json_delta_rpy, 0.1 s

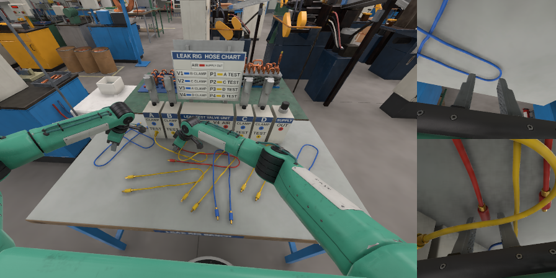R 679 218 840, 14 48 -87, -96 28 0, 34. L 597 484 919, -6 49 -87, -99 -11 0, 35. Base. Camera 137 9 1461, 70 5 -71, 7 -100 0

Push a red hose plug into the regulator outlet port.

{"right": {"position": {"x": 0.0, "y": -1.0, "z": -0.8}}}
